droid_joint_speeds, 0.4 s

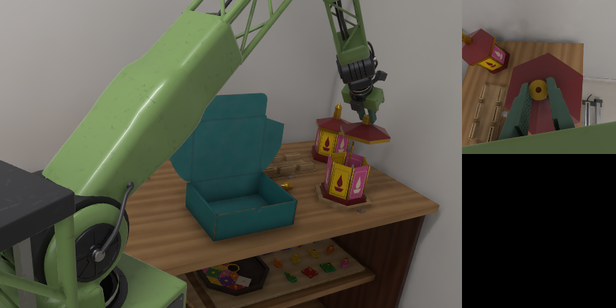R joints 9 48 89 -37 6 41, 1091 -173 272, 62 -15 -77, -24 -97 0, 25. Torso joints 766. Base. Camera -297 -432 681, 82 43 -39, 50 -86 9

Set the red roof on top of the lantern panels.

[-0.04, -0.02, 0.13, -0.50, -0.04, 0.54, 0.86, 0.000, 0.000, 0.000, 0.000]
